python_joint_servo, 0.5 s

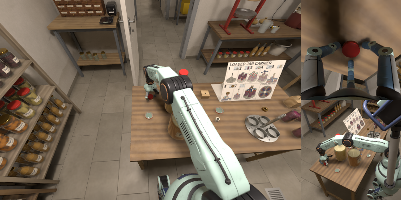R joints -14 70 46 -2 58 -75, 640 169 22, -1 0 -100, 0 100 0, 62, tips 0 -38 146, 34 20 147, -34 20 146. Torso joints 291. Base. Camera 45 205 773, 59 -4 -81, -6 -100 0
arm.servo_j([-0.247, 1.222, 0.800, -0.032, 1.015, -1.306])
arm.gripper.move(0.062)
arm.move_thumb(0.000, -0.038, 0.146)
arm.move_index(0.034, 0.020, 0.147)
arm.move_middle(-0.034, 0.020, 0.146)
torso.move(0.291)
base.move(0.000, 0.000, 0.000)

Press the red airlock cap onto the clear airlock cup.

arm.servo_j([-0.247, 1.233, 0.796, -0.032, 1.004, -1.307])
arm.gripper.move(0.029)
arm.move_thumb(0.000, -0.006, 0.136)
arm.move_index(-0.003, -0.002, 0.129)
arm.move_middle(0.002, -0.001, 0.130)
